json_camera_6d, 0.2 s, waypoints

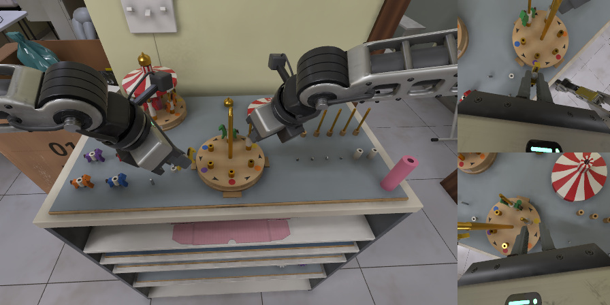R 69 -40 486, -25 27 93, 86 -38 34, 23. L -91 12 432, 40 36 85, 60 60 -53, 12. Base. Head -2 48. Camera 433, 0 -67 -74
{"right": {"position": [0.069, -0.040, 0.486], "rotation": [-0.451, -0.882, 0.139, 0.857, -0.384, 0.343], "gripper": 0.023}, "left": {"position": [-0.091, 0.012, 0.432], "rotation": [0.698, -0.716, -0.027, 0.596, 0.600, -0.534], "gripper": 0.012}, "base": [0.000, 0.000, 0.000], "head": [-0.027, 0.838]}

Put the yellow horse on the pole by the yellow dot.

{"right": {"position": [0.100, -0.047, 0.479], "rotation": [-0.405, -0.891, 0.203, 0.891, -0.335, 0.306], "gripper": 0.023}, "left": {"position": [-0.057, 0.006, 0.422], "rotation": [0.505, -0.857, 0.101, 0.815, 0.434, -0.384], "gripper": 0.000}, "base": [0.000, 0.000, 0.000], "head": [-0.029, 0.838]}
